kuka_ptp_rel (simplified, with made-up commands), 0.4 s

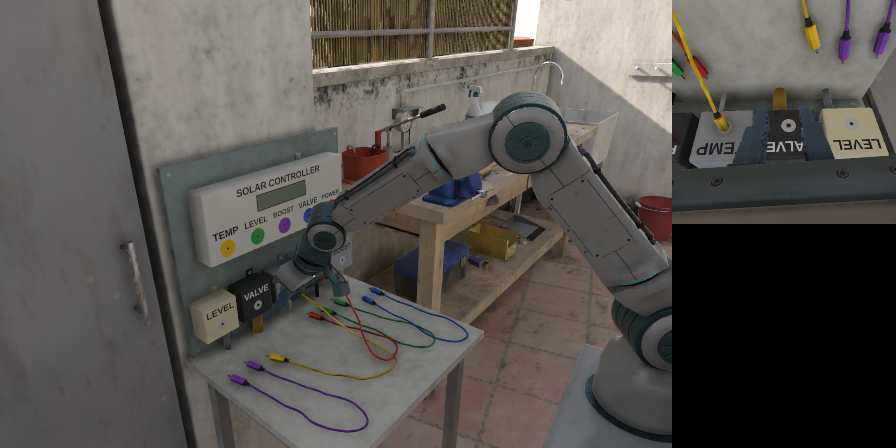R joints -29 33 -11 94 -15 25 34, 680 191 131, 52 -2 -85, 2 100 -1, 28. Torso joints 474. Base. Camera 97 787 637, 56 -74 -38, -80 -59 -3

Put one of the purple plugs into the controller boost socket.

PTP_REL {A1 -5.66, A2 1.97, A3 -2.12, A4 -0.20, A5 -1.67, A6 -2.35, A7 4.02}
